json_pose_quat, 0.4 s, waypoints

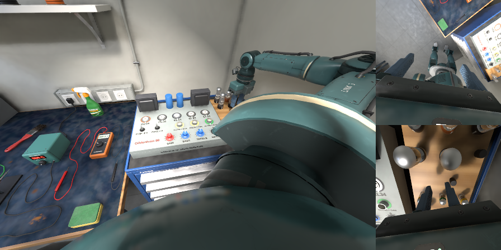R 243 -629 87, 0 1 -100, -40 -92 -1, 31. L 360 142 490, 0 0 -100, 0 -100 0, 110. Base. Head -49 44. Camera 82 -62 458, 46 -54 -70, -76 -65 0
{"right": {"position": [0.243, -0.629, 0.087], "rotation": [0.004, -0.979, 0.205, -0.001], "gripper": 0.031}, "left": {"position": [0.360, 0.142, 0.490], "rotation": [0.001, 1.000, 0.001, 0.000], "gripper": 0.110}, "base": [0.000, 0.000, 0.000], "head": [-0.863, 0.775]}

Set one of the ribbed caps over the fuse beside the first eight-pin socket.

{"right": {"position": [0.217, -0.661, 0.072], "rotation": [0.001, -0.986, 0.164, -0.001]}, "left": {"position": [0.359, 0.142, 0.490]}, "head": [-0.860, 0.774]}
